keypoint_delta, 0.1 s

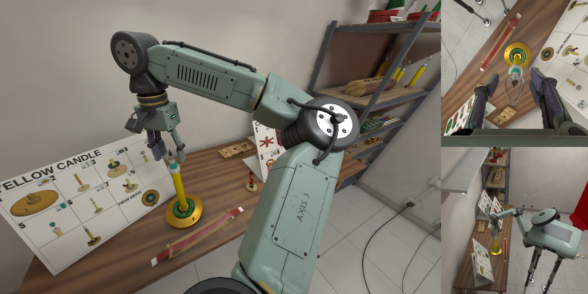R -144 267 330, 5 100 -2, -94 5 34, 60. Base. Camera 1343, 0 59 81, 100 0 0

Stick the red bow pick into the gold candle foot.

R500498499500501500500501500
